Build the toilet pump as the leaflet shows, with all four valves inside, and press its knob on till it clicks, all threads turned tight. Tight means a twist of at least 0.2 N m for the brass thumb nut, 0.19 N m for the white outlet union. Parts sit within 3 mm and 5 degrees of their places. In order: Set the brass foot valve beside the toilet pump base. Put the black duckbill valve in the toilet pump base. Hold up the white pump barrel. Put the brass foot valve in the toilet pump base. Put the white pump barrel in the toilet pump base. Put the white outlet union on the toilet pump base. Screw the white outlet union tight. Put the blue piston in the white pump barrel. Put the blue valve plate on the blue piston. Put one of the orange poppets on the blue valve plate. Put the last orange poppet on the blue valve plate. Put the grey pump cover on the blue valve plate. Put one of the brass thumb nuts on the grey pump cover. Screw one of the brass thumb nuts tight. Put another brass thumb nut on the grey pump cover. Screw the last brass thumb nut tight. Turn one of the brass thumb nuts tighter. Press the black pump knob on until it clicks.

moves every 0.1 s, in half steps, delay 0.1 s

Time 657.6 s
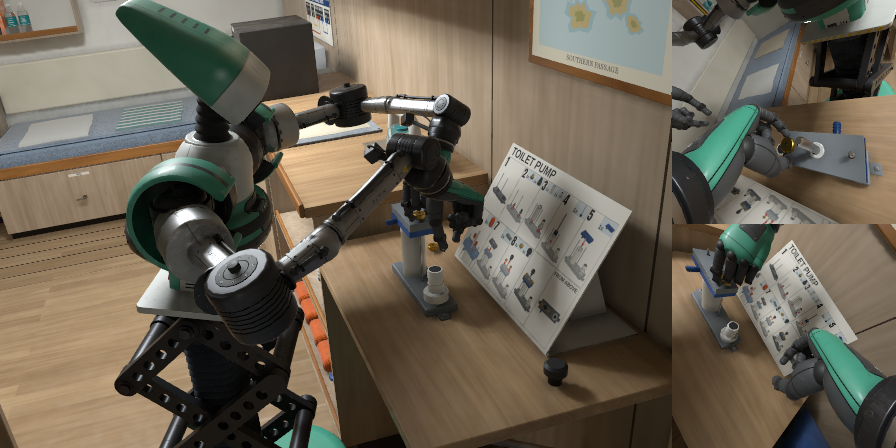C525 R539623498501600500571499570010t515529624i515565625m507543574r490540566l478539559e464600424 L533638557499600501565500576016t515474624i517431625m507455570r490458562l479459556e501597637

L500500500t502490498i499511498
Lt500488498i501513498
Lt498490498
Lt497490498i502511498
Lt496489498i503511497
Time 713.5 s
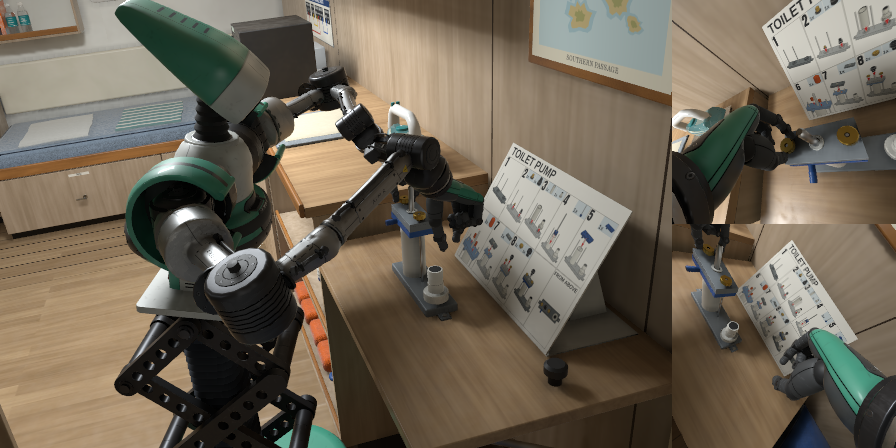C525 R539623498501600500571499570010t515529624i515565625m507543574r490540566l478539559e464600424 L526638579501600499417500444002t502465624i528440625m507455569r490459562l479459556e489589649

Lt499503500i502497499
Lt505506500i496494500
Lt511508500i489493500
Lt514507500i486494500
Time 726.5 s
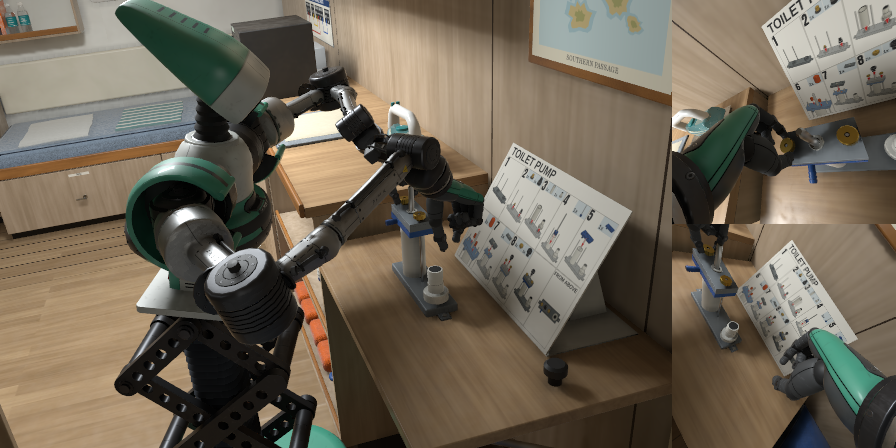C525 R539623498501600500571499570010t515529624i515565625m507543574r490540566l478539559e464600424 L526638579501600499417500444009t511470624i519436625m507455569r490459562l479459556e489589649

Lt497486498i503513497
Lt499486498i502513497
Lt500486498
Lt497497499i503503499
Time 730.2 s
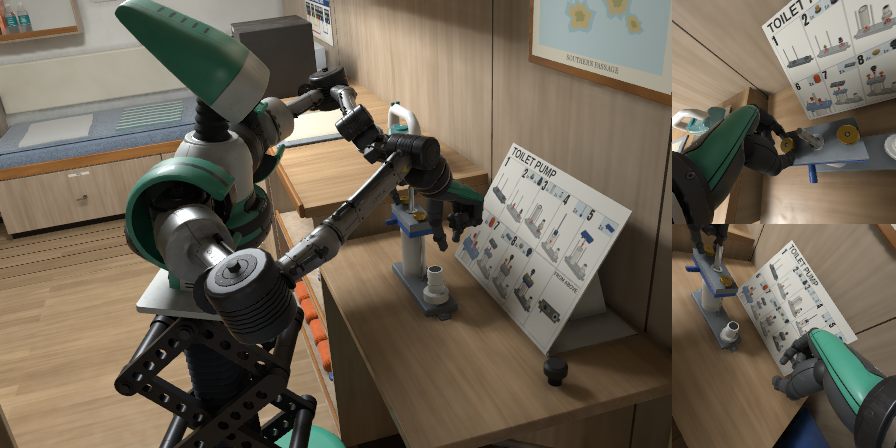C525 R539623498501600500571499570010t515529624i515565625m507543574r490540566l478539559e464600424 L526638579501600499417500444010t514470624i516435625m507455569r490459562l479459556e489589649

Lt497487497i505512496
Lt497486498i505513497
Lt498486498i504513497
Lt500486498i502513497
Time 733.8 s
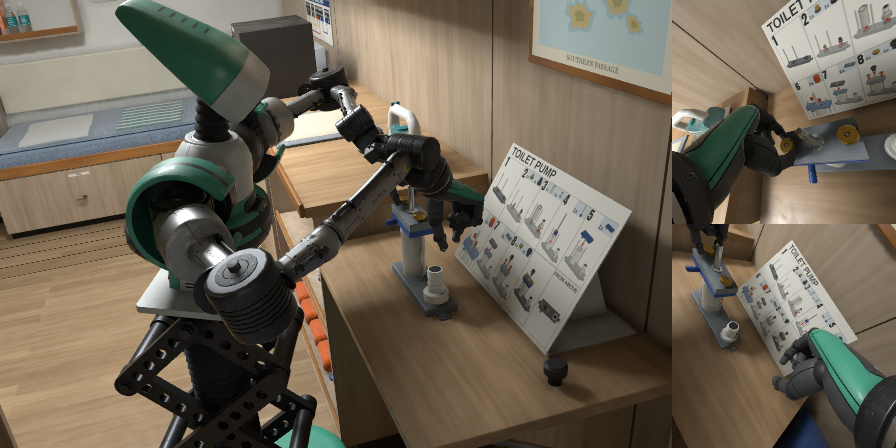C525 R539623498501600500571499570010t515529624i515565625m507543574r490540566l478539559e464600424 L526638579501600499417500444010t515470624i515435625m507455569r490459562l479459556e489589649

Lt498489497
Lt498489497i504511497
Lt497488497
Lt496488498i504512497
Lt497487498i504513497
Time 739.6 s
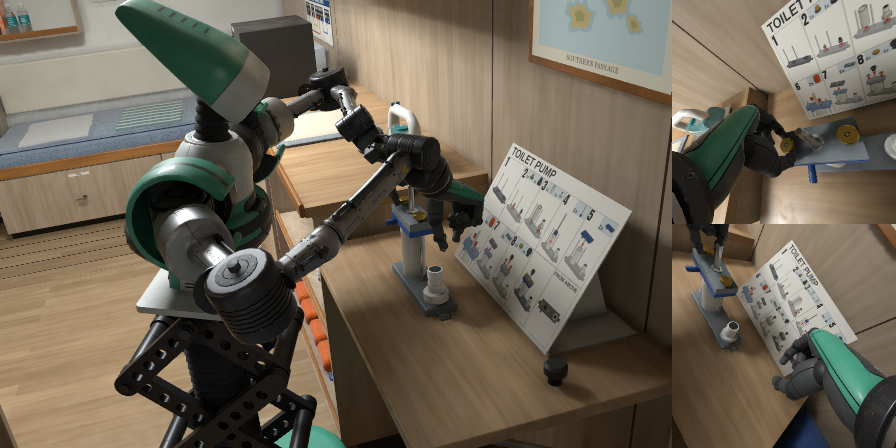C525 R539623498501600500571499570010t515529624i515565625m507543574r490540566l478539559e464600424 L526638579501600499417500444011t515471623i515435624m507455569r490459562l479459556e489589649

Lt498489498
Lt497489498i503511497
Lt497488497i504511496
Lt497487497i505512496
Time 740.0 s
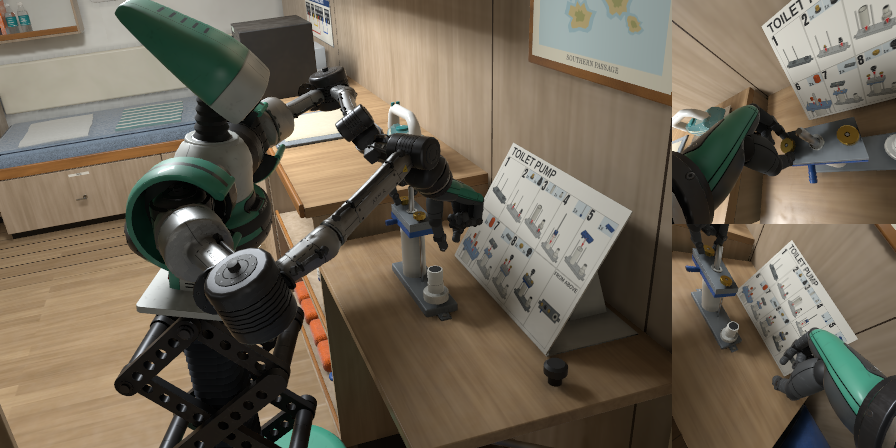C525 R539623498501600500571499570010t515529624i515565625m507543574r490540566l478539559e464600424 L526638579501600499417500444010t512470624i517436625m507455569r490459562l479459556e489589649

Lt497486498i504512497
L498500500t498486498i503513497
Lt500486498i502513497
Lt501487498
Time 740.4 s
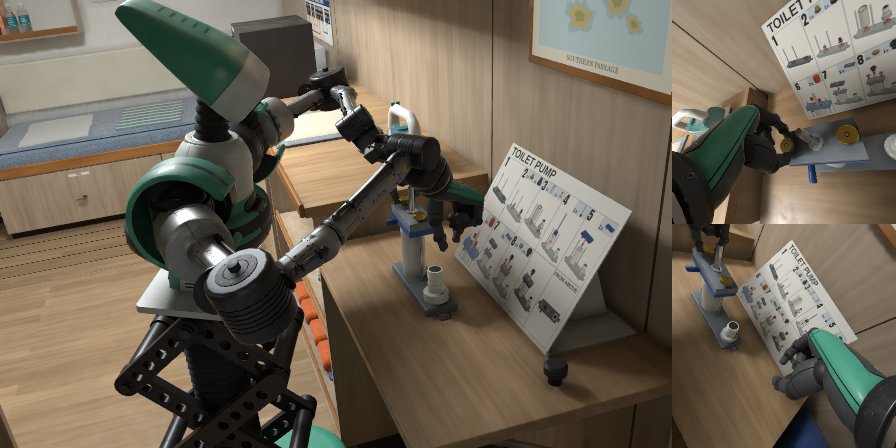C525 R539623498501600500571499570010t515529624i515565625m507543574r490540566l478539559e464600424 L526638579501600499417500444006t506467624i524438625m507455569r490459562l479459556e490589649

Lt497498500i503502500
Lt496502500i504499500
Lt496503500i503498500
Lt500505500i499496500
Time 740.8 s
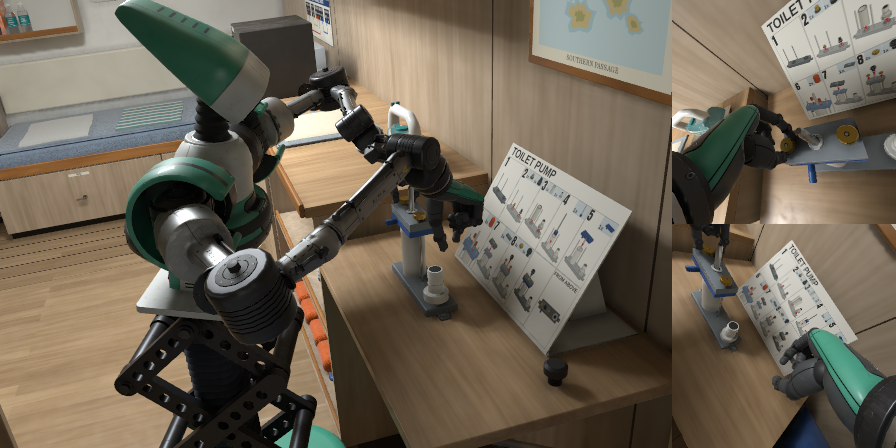C525 R539623498501600500571499570010t515529624i515565625m507543574r490540566l478539559e464600424 L526638579501600499417500444003t500465624i530440625m507455569r490459562l479459556e490589649

L500500500t507507500i493493500
Lt513508500i487493500
Lt514506500i487495500
Lt509500499i491501499
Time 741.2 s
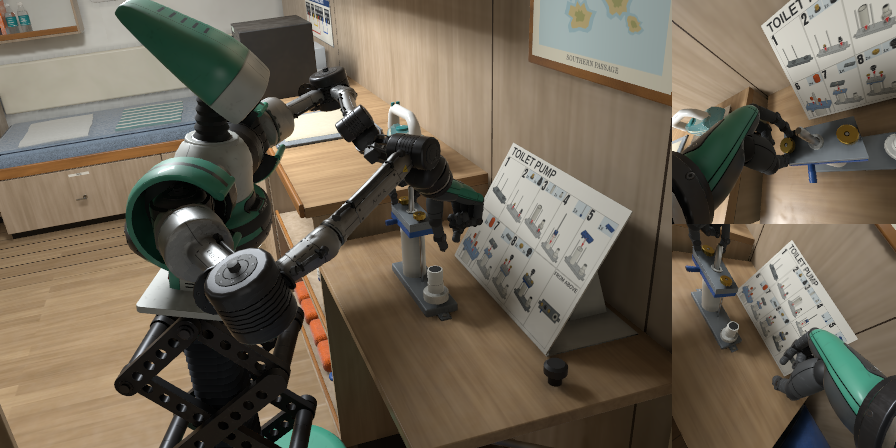C525 R539623498501600500571499570010t515529624i515565625m507543574r490540566l478539559e464600424 L526638579501600499417500444012t506471624i524433625m507455569r490459562l479459556e489589649

Lt505493498i497508498
Lt502488498i501512498
Lt499488498i502512498
Lt498489498
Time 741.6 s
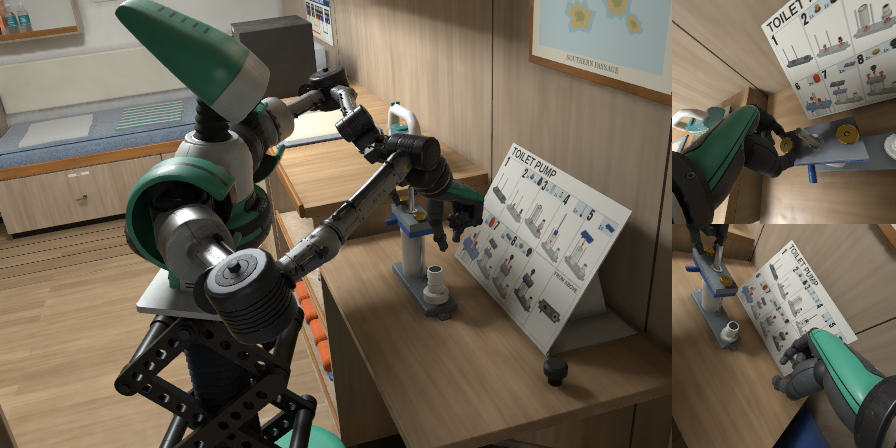C525 R539623498501600500571499570010t515529624i515565625m507543574r490540566l478539559e464600424 L526638579501600499417500444011t515470624i516435625m507455569r490459562l479459556e489589649

Li503511497
Lt498489498i504512497
Lt497488497i505512496
Lt496487497i504513496
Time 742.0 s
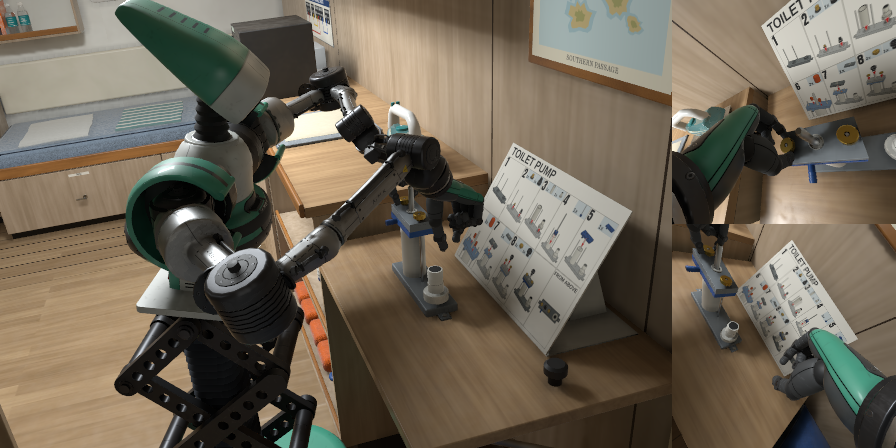C525 R539623498501600500571499570010t515529624i515565625m507543574r490540566l478539559e464600424 L526638579501600499417500444009t511469624i520435625m507455569r490459562l479459556e489589649

Lt497486498i503513497
Lt499486498i502513497
Li501513497
Lt497497500i502503500
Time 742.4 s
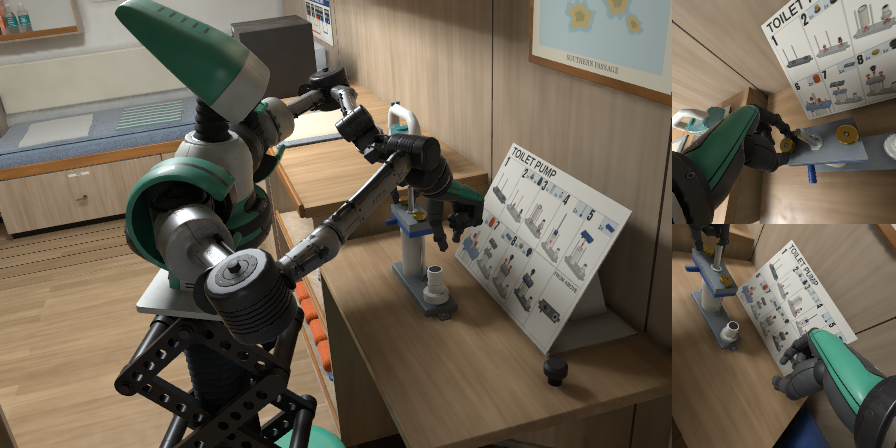C525 R539623498501600500571499570010t515529624i515565625m507543574r490540566l478539559e464600424 L526638579501600499417500444003t503465624i527440625m507455569r490459562l479459556e490589649

Lt496500500i503500500
Lt496502500i504498499
Lt499504500i502497499
Lt505507500i496494500
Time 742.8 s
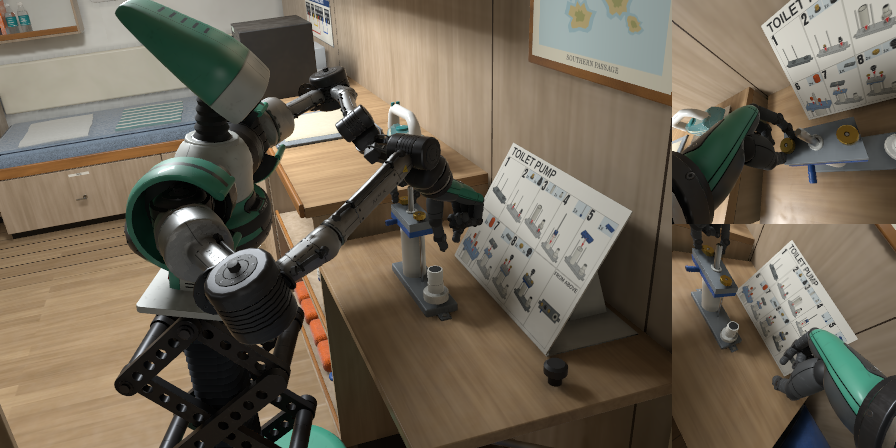C525 R539623498501600500571499570010t515529624i515565625m507543574r490540566l478539559e464600424 L526638579501600499417500444005t499466624i531439625m507455569r490459562l479459556e490589649

Lt511508500i489493500
Lt514506500i486494500
Lt511502500i489499500
Lt506496499i495505499
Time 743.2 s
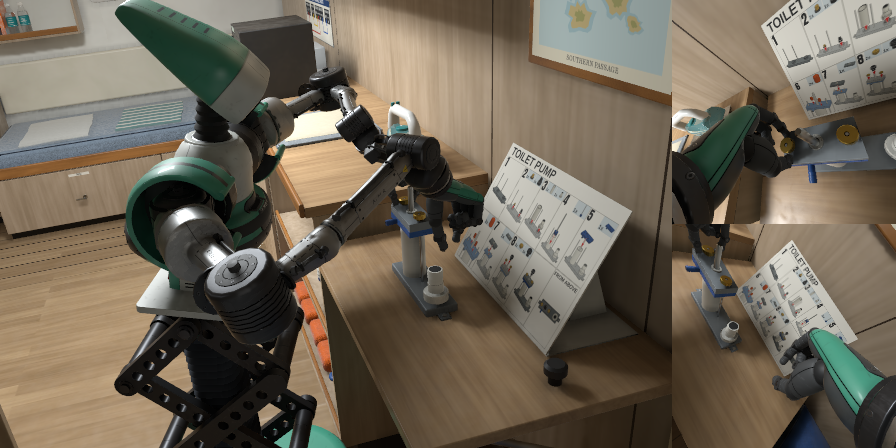C525 R539623498501600500571499570010t515529624i515565625m507543574r490540566l478539559e464600424 L526638579501600499417500444016t513474624i517431625m507455569r490459562l479459556e489589649

Lt502490498i499511498
Lt501487498i501512498
Lt499489498i502512498
Lt498489497
Lt497489497i503511497
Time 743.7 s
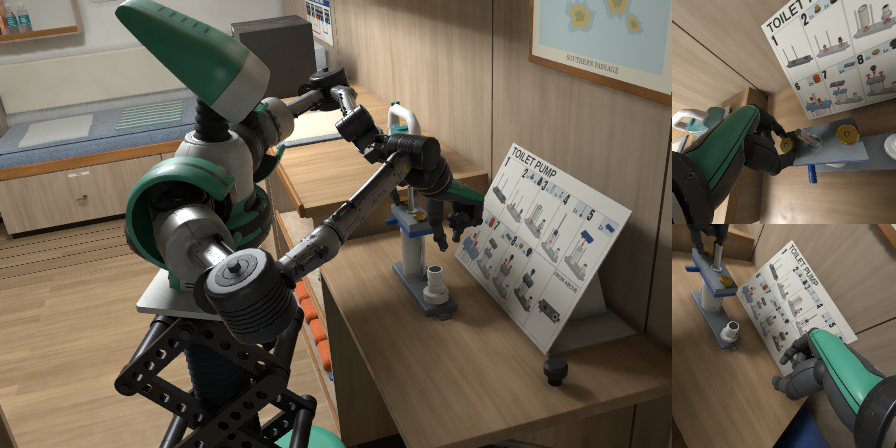C525 R539623498501600500571499570010t515529624i515565625m507543574r490540566l478539559e464600424 L526638579501600499417500444010t514470624i516435625m507455569r490459562l479459556e489589649

Lt497488497i504512496
Lt496488497i505512496
Lt497486498i505513497
Lt497486498i503513497
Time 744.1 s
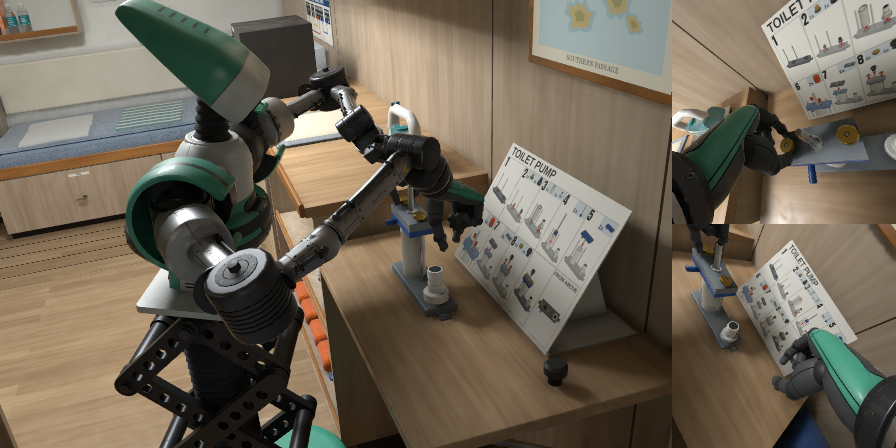C525 R539623498501600500571499570010t515529624i515565625m507543574r490540566l478539559e464600424 L526638579501600499417500444008t509469624i522436625m507455569r490459562l479459556e490589649

Lt499486498i501513497
Lt501487498i499513497
Lt496498500i503502500
Lt495501499i505499499
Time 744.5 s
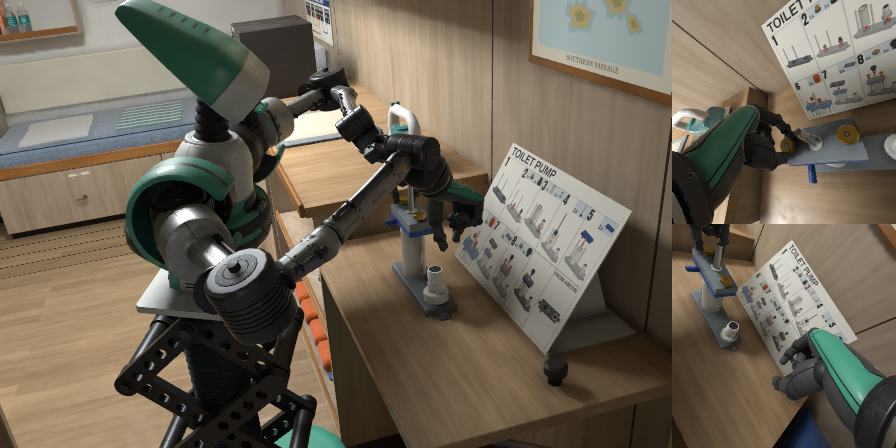C525 R539623498501600500571499570010t515529624i515565625m507543574r490540566l478539559e464600424 L526638579501600499417500444003t503465624i527440626m507455569r490459562l479459556e490589649

Lt496503499i503498499
Lt501506500i498495500
Lt508508500i491493500
Lt514507500i487493500
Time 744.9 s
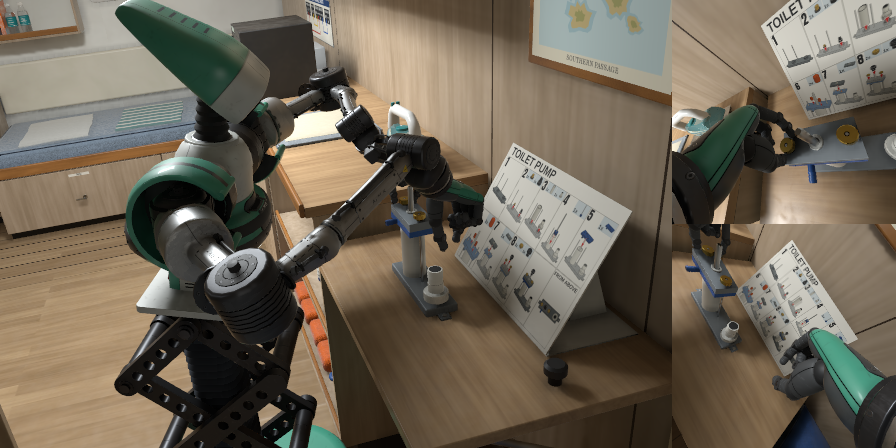C525 R539623498501600500571499570010t515529624i515565625m507543574r490540566l478539559e464600424 L526638579501600499417500444010t502470624i527435625m507455569r490459562l479459556e490589649

Lt513504500i488497500
Lt509498499i493502499
Lt504492499i498509499
Lt502487498i501512498
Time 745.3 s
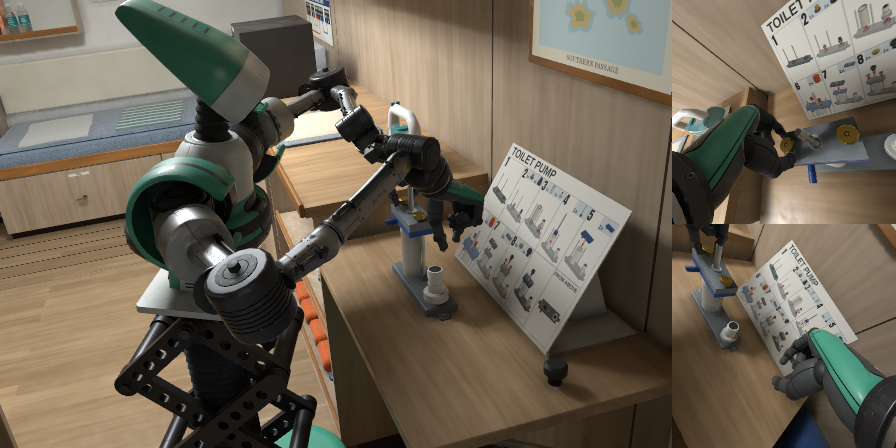C525 R539623498501600500571499570010t515529624i515565625m507543574r490540566l478539559e464600424 L526638579501600499417500444012t515471623i516434625m507455569r490459562l479459556e490589649

Lt498489498i501512498
Li502511497
Lt497489498i503511497
Lt497489497i504512496
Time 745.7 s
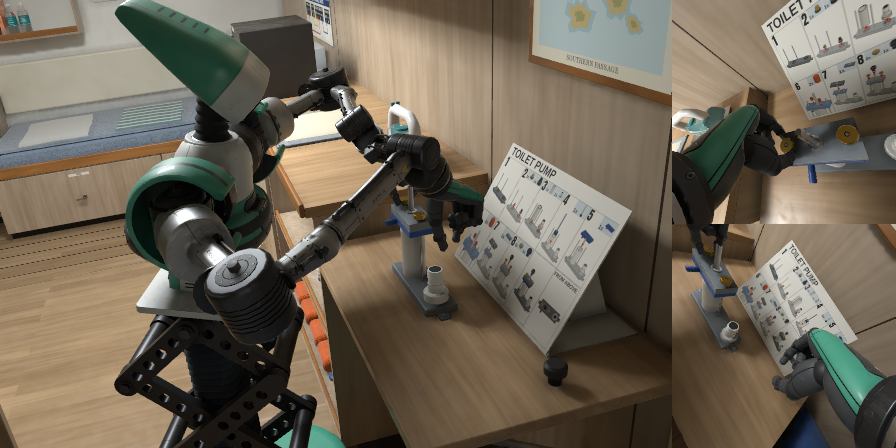C525 R539623498501600500571499570010t515529624i515565625m507543574r490540566l478539559e464600424 L526638579501600499417500444010t514470624i517435625m507455569r490459562l479459556e490589649

Lt496488497i504512496
Lt496487497i504513496
Lt497486498i504513497
Lt498486498i503513497
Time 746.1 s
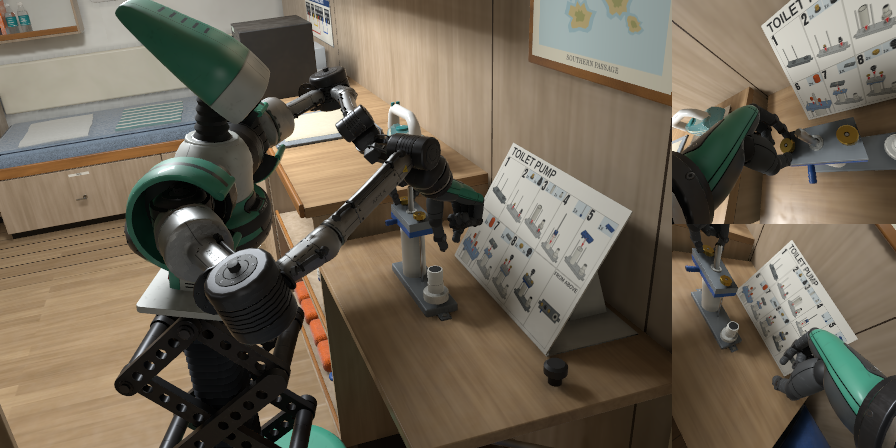C525 R539623498501600500571499570010t515529624i515565625m507543574r490540566l478539559e464600424 L526638579501600499417500444007t508468624i523437625m507455569r490459562l479459556e490589649

Lt500486498i501513497
Lt501490499i499510498
Lt499495499i500505498
Lt495500499i503500499
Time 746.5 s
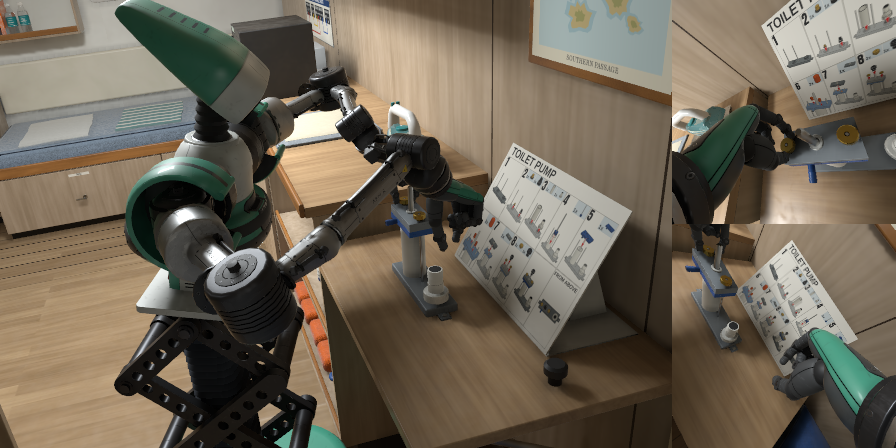C525 R539623498501600500571499570010t515529624i515565625m507543574r490540566l478539559e464600424 L526638579501600499417500444004t504466625i528439626m507455569r490459562l479459556e490589649

Lt494501499i504499499
Lt499504500i500496500
Lt506507500i493493500
Lt513508500i487493500
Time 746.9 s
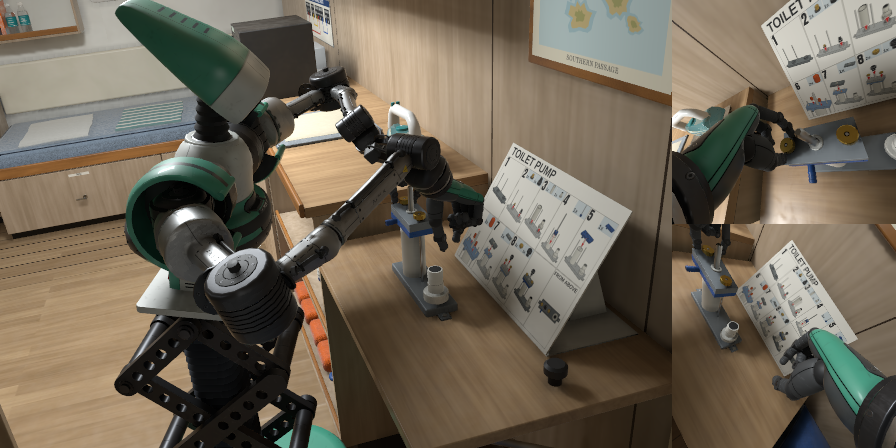C525 R539623498501600500571499570010t515529624i515565625m507543574r490540566l478539559e464600424 L526638579501600499417500444007t500468624i530437625m507455569r490459562l479459556e490589649

Lt514506500i487495500
Lt499499500i500501500m500500501
Lt503501501i497500501m499501504r500500502l500500502
Lt502501500i497500500m499501504
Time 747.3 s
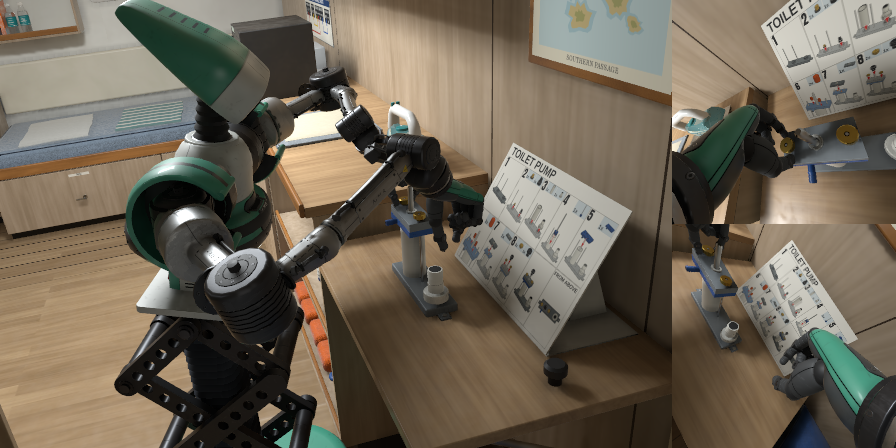C525 R539623498501600500571499570010t515529624i515565625m507543574r490540566l478539559e464600424 L526638579501600499417500444014t509473625i521432625m507455570r490459562l479460556e490589649

Lm499501504
Lr500500502l500500501
L500498500t501501500i499500500l500501501
L500490500
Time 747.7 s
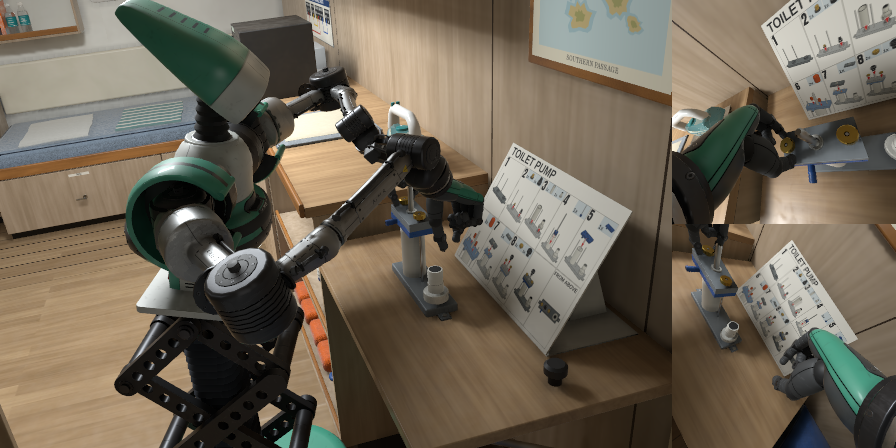C525 R539623498501600500571499570010t515529624i515565625m507543574r490540566l478539559e464600424 L526638579501600499417500444016t514475624i515431625m506456574r490459565l479460558e490589649

L500480500r500501501l500501501
L498474500
L498476500
L500486500
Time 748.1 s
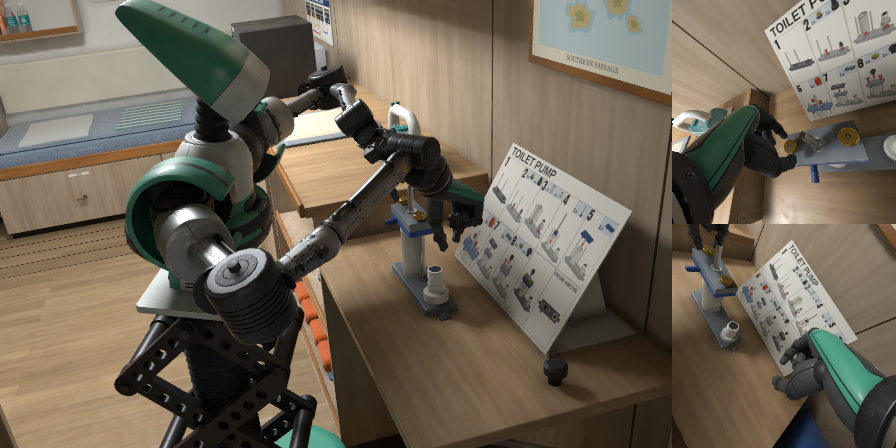C525 R539623498501600500571499570010t515529624i515565625m507543574r490540566l478539559e464600424 L526634579501600499417500444017t515475624i515431625m506456574r490460566l478461559e489588649

L500494500
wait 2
Lt500501500i500499501
Lt500508501i500491502m500500510
Lt500518502i502479502m499492530
Lt500529500i506471500m498464547
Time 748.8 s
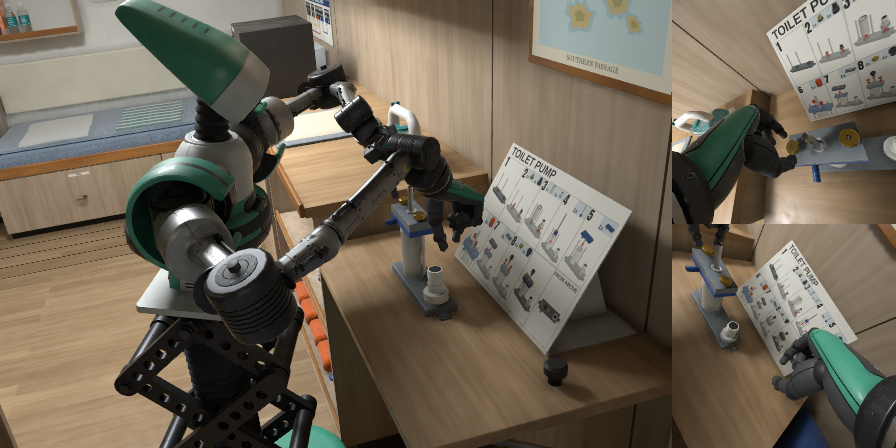C525 R539623498501600500571499570010t515529624i515565625m507543574r490540566l478539559e464600424 L526633579501600499417500444023t515479625i515426627m506457580r490460566l478461559e489587649

Lt500528498i508474498m499442540
Lt501520497i506484497m501453521
Lm502475504
Lt500504499i501497499m502487499
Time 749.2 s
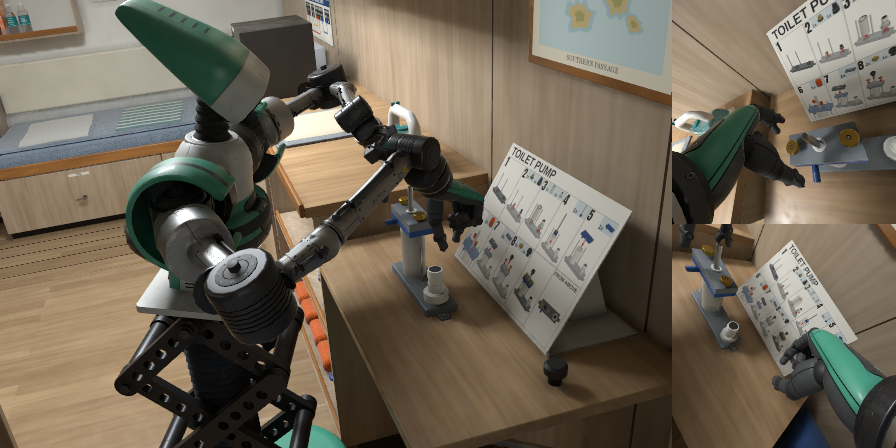C525 R539623498501600500571499570010t515529624i515565625m507543574r490540566l478539559e464600424 L526633579501600499417500444095t515510624i523396625m505404626r490460566l478461559e489587649

hold
hold
L500500500500496500500t500495501i500507501m500507500e502488496
L500500500500490500500t500489501i500513501m500512500e500480494
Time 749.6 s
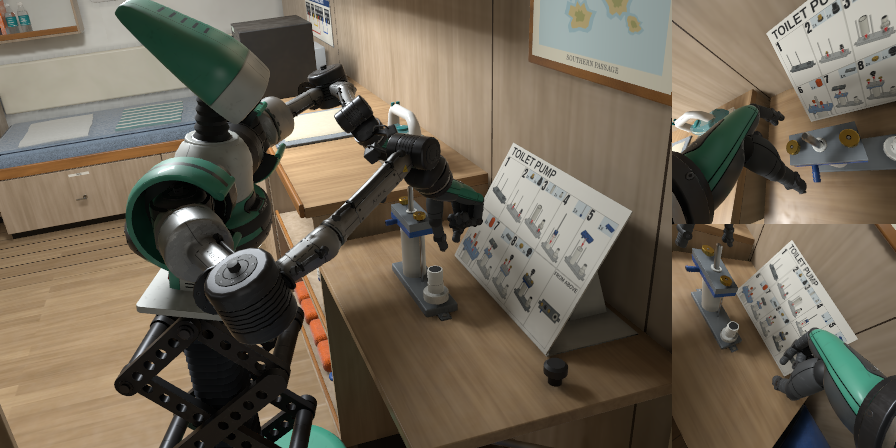C525 R539623498501600500571499570010t515529624i515565625m507543574r490540566l478539559e464600424 L526633579501600499417500444096t515512623i523395624m507394625r490460566l478461559e489587649

L500500500500484500500t500487501i500514501m500512500e505474488
L500500500500480500500t500487500i500512500m500512500e509476480
L500498500502476500500t500488500i500511500m500512500e511470476
L500500502502474500500t500487500i500511500m500512500e509468478
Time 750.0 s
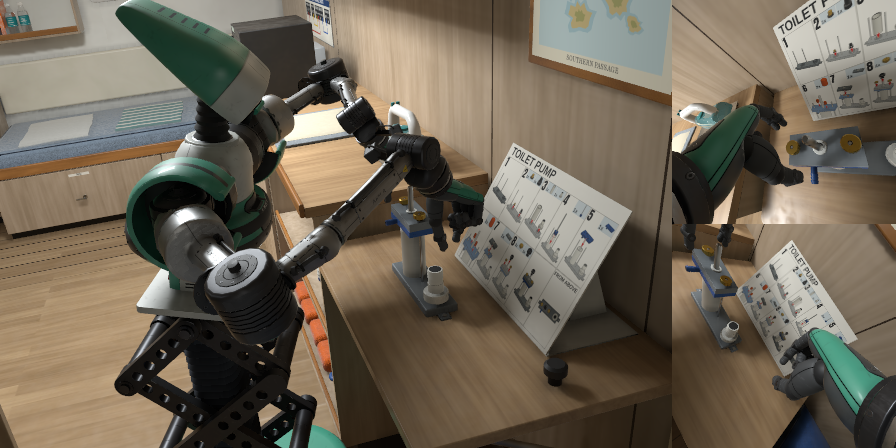C525 R539623498501600500571499570010t515529624i515565625m507543574r490540566l478539559e464600424 L526633579501600499423500437075t515499624i523410626m506408625r490460566l478461559e490583647

L500502500500472500500t500487500i500511500m500512500e509468474
L500500500500470500500t500488500i500512500m500512500e507464474
L500502500500470500500t500491500i500505500m500505500e507466472
L500500500502472500500t500498500i500505500m500505500e505466474
